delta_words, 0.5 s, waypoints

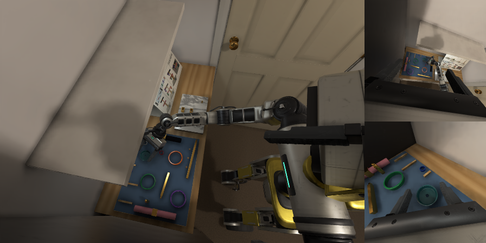R -201 844 270, -56 57 -60, -73 0 68, 72. L 98 206 26, -68 67 30, 26 -16 95, 110. Base. Camera 887, -1 88 48, 100 1 0

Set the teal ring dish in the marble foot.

R down 19 tipaway 0 L right 0 B500500500
